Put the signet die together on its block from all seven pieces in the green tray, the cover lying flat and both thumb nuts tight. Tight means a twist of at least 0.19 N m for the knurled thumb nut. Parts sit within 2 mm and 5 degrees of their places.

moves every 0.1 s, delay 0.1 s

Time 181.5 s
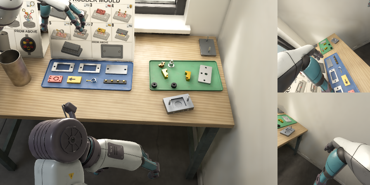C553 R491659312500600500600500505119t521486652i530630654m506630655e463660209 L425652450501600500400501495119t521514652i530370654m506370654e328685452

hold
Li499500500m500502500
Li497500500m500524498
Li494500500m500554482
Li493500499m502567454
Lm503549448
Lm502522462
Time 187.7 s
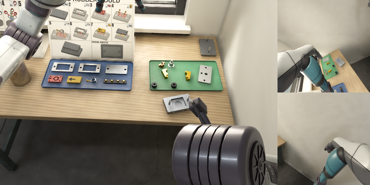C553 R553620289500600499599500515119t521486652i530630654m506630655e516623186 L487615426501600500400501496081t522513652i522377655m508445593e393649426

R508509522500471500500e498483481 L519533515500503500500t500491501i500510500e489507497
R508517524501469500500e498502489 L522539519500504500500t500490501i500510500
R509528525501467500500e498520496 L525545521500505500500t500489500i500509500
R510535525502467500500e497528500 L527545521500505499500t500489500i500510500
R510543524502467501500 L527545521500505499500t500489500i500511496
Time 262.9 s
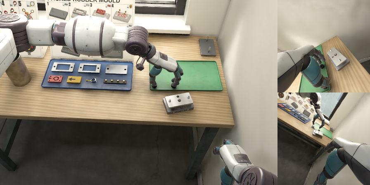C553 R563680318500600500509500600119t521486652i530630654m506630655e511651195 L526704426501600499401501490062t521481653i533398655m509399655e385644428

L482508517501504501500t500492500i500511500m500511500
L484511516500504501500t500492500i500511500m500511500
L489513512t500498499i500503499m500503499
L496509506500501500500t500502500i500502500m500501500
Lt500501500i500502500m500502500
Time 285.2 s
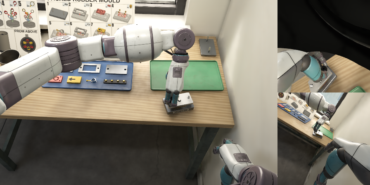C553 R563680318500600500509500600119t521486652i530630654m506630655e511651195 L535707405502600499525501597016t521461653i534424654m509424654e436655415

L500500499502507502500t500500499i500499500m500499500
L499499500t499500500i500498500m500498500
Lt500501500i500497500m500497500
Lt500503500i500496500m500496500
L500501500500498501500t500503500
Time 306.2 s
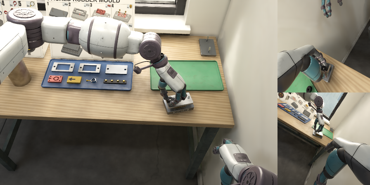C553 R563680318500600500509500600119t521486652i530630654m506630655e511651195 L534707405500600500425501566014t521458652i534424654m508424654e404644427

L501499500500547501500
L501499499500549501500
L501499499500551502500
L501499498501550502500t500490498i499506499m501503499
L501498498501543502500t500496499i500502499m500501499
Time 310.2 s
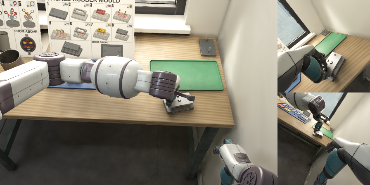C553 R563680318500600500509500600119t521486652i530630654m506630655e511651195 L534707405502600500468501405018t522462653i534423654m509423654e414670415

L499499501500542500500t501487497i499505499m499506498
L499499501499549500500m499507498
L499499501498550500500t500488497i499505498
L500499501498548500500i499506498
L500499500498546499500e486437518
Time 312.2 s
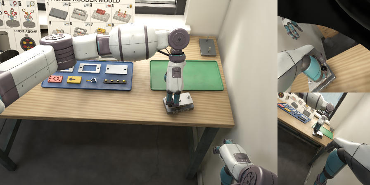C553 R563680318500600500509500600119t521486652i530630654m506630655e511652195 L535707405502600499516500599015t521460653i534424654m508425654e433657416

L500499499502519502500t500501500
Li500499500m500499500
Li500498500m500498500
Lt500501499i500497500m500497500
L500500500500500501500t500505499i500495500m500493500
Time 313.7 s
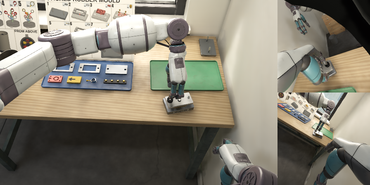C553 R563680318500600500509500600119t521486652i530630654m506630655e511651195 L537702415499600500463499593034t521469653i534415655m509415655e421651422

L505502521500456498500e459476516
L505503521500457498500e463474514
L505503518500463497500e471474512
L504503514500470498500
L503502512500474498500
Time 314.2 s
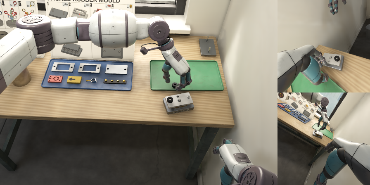C553 R563681318500600500509500600119t521486652i530630654m506630655e511652195 L539704425499600499409500541034t521470653i534415655m509415655e406640429

L503502512500475499500
L503505513500472499500
L504507514501468499500e493496501
L503509513501471499500e495505499
L502511509501480499500
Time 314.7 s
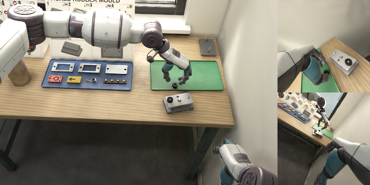C553 R563680318500600500509500600119t521486652i530630654m506630655e511651195 L541706431500600498400500496034t521470653i534415655m509415655e402636430

L501510506501489499500
hold
hold
hold
hold
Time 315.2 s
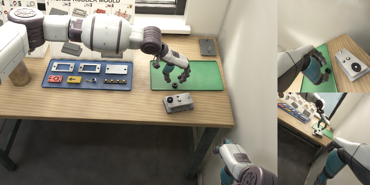C553 R563680318500600500509500600119t521486652i530630654m506630655e511651195 L541709433501600499402501482034t521470653i534415655m509415655e402637429

L501507500
L502514500501499501500
L502518499
L502515500t500499501i500502500m500502500
L501513500t500496501i500506500m500505500
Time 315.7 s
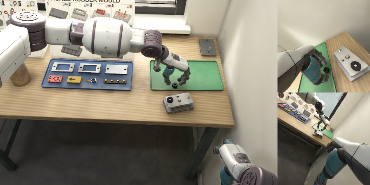C553 R563680318500600500509500600119t521486652i530630654m506630655e511651195 L542714433500600500402500481034t521470653i534415655m509415655e403642428

L500510500t500492500i500509500m500509500
L500505500t500489500i500506500m500505500
Lt500494500i500506500m500505500
L500500500t500499500i500504500m500504500
Lt501497498i499504499m500503499
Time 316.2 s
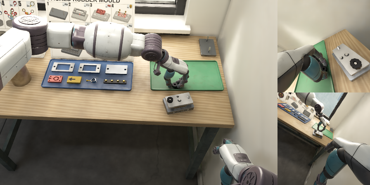C553 R563680318500600500509500600119t521486652i530630654m506630655e511651195 L542717433500600500402500481018t521462654i534423655m509423655e403644428

Lt501490497i499505498m499504498
Lt502485495i499506497m499505497
hold
Li499507498m500506498
Lt502488497
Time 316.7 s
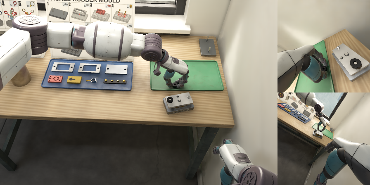C553 R563680318500600500509500600119t521486652i530630654m506630655e511651195 L542717433500600500402500481014t521459652i534424654m509425654e403644428

Lt502489497i498508498
L500498500
L500489500
L500477499
L502465497500496500500
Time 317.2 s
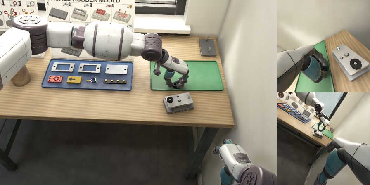C553 R563680318500600500509500600119t521486652i530630654m506630655e511651195 L542715433500600500402500481014t521460652i534424655m509425654e403641428

L503461494500490500500
L506470488500483500500
L508483485500478500500
L508495485500479500500
L507498488500481500500
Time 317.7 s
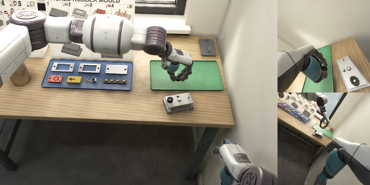C553 R563680318500600500509500600119t521486652i530630654m506630655e511651195 L545700427501600499411500454014t521460652i534424655m509425654e406642428

L508501484500476501500
L510501479501468501500
L513501473501462501500
L515501472502460501500e553541469
L515502473502461501500
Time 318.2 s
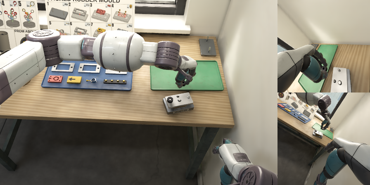C553 R563680318500600500509500600119t521486652i530630654m506630655e511651195 L549700418501600498444499417014t521460652i534424655m509425654e423661418

L513502476502465501500
L508505481501475502500
L505507488501484502500
L502507495501492501500
L501503498
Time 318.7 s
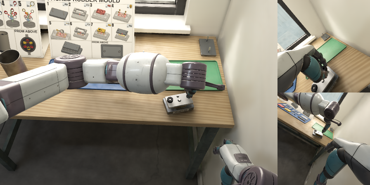C553 R563680318500600500509500600119t521486652i530630654m506630655e511651195 L554702409501600500488500401014t521460652i534425655m509425654e439671406

hold
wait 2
L500501500
L500503500
L500504500
L500505500
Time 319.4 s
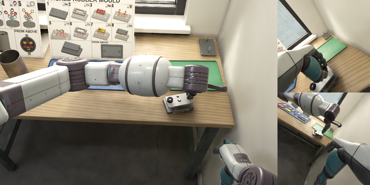C553 R563680318500600500509500600119t521486652i530630654m506630655e511651195 L554703409500600500489500401014t521460652i534425655m509425654e440671406

L500505500
L499506500
L499505500
L500505500
hold
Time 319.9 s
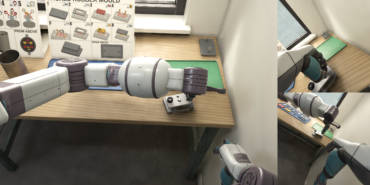C553 R563680318500600500509500600119t521486652i530630654m506630655e511651195 L554706409500600500489500401014t521460652i534424655m509425654e439672405

L500502500500502500500
L499502500500510500500
L499502501500521499500e477488518
L499502501499535499500
L499502501499545500500
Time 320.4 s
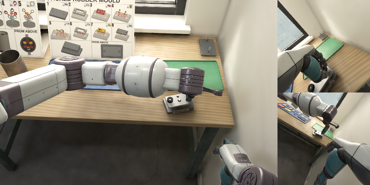C553 R563680318500600500509500600119t521486652i530630654m506630655e511651195 L554706409501600501469501405014t521460652i534425655m509426654e431668411

L499502501499551500500
L499501501498551500500e462464528
L500501501498550500500
L500501501498548499500e480454522
L500501501498543499500e490451519
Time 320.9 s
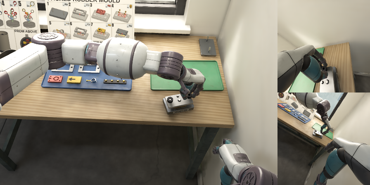C553 R563680318500600500509500600119t521486652i530630654m506630655e511651195 L554706410500600501407500463014t521460652i534425654m509426654e416650424

L500501502498536499500e498459513
L500501502498533500500e504474506
L500500502498533500500
L500501501498533500500
L500501501499533500500
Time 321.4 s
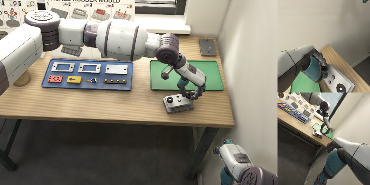C553 R563680318500600500509500600119t521486652i530630654m506630655e511651195 L555706410500600500405500531014t522460652i534425655m509426654e418640426

L501501501499535500500
L501501500499539501500t501488497i499509497m500504498
L501501500500543501500
L501501500500547501500
L501501500500550501500e559507473
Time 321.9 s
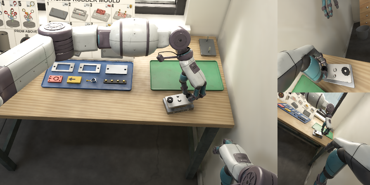C553 R563680318500600500509500600119t521486652i530630654m506630655e511651195 L555706410501600500449501586014t521459653i534425654m509425654e434649419

L501501499501551502500
L501501499501548502500
L501500499501540502500
L501500499501528502500
L500500499501515502500
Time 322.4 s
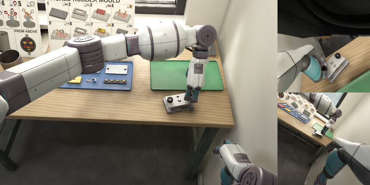C553 R563680318500600500509500600119t521486652i530630654m506630655e511651195 L555706410501600499517500599014t521460653i534425654m509426654e459648406

L500500499501505501500
hold
hold
Lt502492498i499505498m500503499
Lt500498500i500501500m500501500
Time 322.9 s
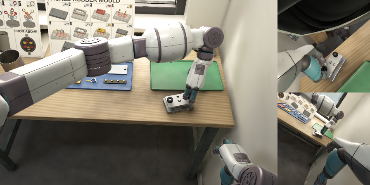C553 R563680318500600500509500600119t521486652i530630654m506630655e511651195 L555706410500600500525500597015t521461653i534425654m509426654e461647405

Lt500501500i500499500m500499500
hold
L500501500i500499500m500499500
Lt500501500i500499500m500498500
Lt500503500i500496500m500495500
Lt500506500i499493500m500492500
Lt501505500m500494501
Lt501502500i499497500m500497501
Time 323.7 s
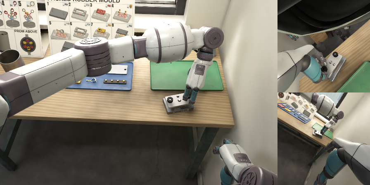C553 R563680318500600500509500600119t521486652i530630654m506630655e511651195 L555706410500600500525500597027t520466653i534419654m509419654e461647405

L500500500500497500500
L500499500500489500500
L499498501500479500500
L499498502500466499500e459503525
L498499502500456499500
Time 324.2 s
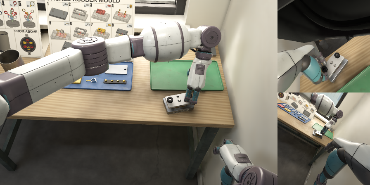C553 R563680318500600500509500600119t521486652i530630654m506630655e511651195 L556706410499600501496499600029t521467653i533417654m509417654e452649410

L498499502499451499500
L498499501499450498500
L499499500499452498500e444487526
L499499500499455497500
L499500499499459497500
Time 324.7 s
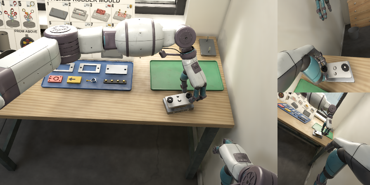C553 R563680318500600500509500600119t521486652i530630654m506630655e511651195 L555706410498600500427498569029t521467653i533417654m509417654e426645423

L499500499500463498500
L499499499500466498500
L499500499500467498500
L500500499500467498500e488499503
L500500498500467499500e493517497
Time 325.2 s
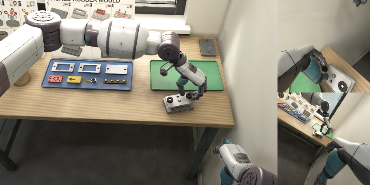C553 R563680318500600500509500600119t521486652i530630654m506630655e511651195 L554706410500600499400500505029t521467653i533417654m509417654e415639427

L500501498501463499500e497536490
L500501499501459499500e504542486
L500501500501455500500
L500500500502452500500
L501499499502451500500
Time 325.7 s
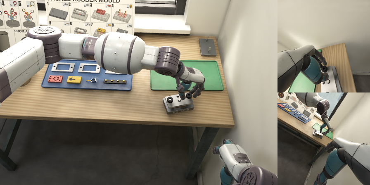C553 R563680318500600500509500600119t521486652i530630654m506630655e511652195 L554706410501600498423500437029t521467653i533417654m509417654e419656421

L501501498502450500500t500499500m500501500e540531473
L501501499502450501500t500495500i500504500m500505500e546525471
L501500499502451501500
L501500498502458502500t500496500i500504500m500505500
L501500498502468502500t500501500i500504500m500504500
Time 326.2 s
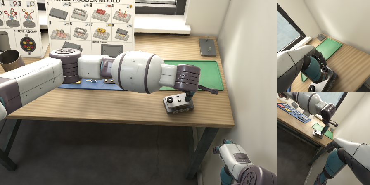C553 R563680318500600500509500600119t521486652i530630654m506630655e511651195 L554706410503600499490499401022t521463653i533421654m509422655e439670407

L501500499501482501500t500499500i501500500m500501500
L500500500501493501500t501494499i500503500m500503499
L499500501501507501500t501488497i499505499m500505498
L499500500501519501500t501486496i499506498m500506497e483490516
L499500501501533501500i499506498
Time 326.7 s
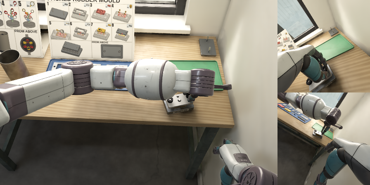C553 R563680318500600500509500600119t521486652i530630654m506630655e511651195 L555706409502600500500500400015t522460653i534423655m509426654e441670405

L499499502500545500500t500487497i499507498m500505498
L499499502499552500500e452469536
L499499502499553500500
L499499502498553500500i499506498
L500499501498553499500t499489497e466458525
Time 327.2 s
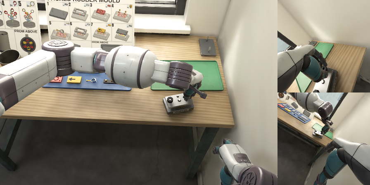C553 R563680318500600500509500600119t521486652i530630654m506630655e511652195 L554706409500600501430501429014t523459653i534423654m509426654e421656420

L500498502498548499500t499490497i499506498m499504499e477452522
L500498502498541498500t499491498i499505499e488453517
L500498502498537499500e496462511
L500498502498534499500m500503499e501474506
L501499502498533499500t498493498
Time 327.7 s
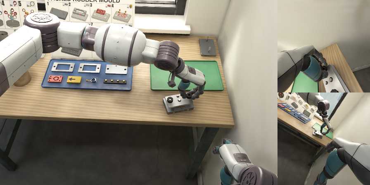C553 R563680318500600500509500600119t521486652i530630654m506630655e511651195 L554706410500600501400500498014t523459653i534423655m508426654e416637428

L501499502498532499500t498494498i499503499m501502499
L501499501499533500500t498496498
L501499501499535500500i499502499m500501499
L501499500499537500500t498497499i499504499
L501499500499540501500t499494499i499505499m500503499
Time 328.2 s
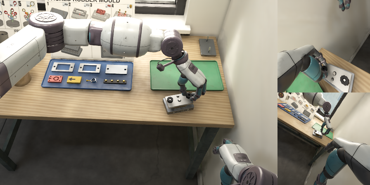C553 R563680318500600500509500600119t521486652i530630654m506630655e511651195 L555706410501600500420501560015t522459653i534422655m509425654e423642424

L501499500500545501500t499491497i499507497m500505498e547516480
L502500499500550501500t500490497i499508497
L502500499500553501500t500491497i499507498
L501499498501554502500
L501499498502554502500t500490497i499507498m500505498e564491465
